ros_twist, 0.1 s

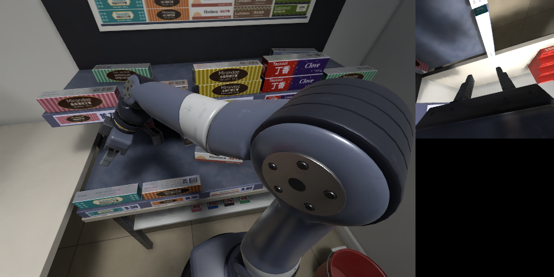R 361 362 207, 0 64 -77, -100 0 1, 53. Base. Head -10 46. Camera 20 140 572, 69 -12 -72, -17 -99 0

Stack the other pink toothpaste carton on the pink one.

twist: {linear: {x: -0.001, y: -0.001, z: -0.061}, angular: {x: 0.00, y: 0.00, z: 0.00}}
gripper: {position: 0.053}
cmd_vel: {linear: {x: 0.000, y: 0.000}, angular: {z: 0.00}}
head: {pan: 0.00, tilt: 0.00}
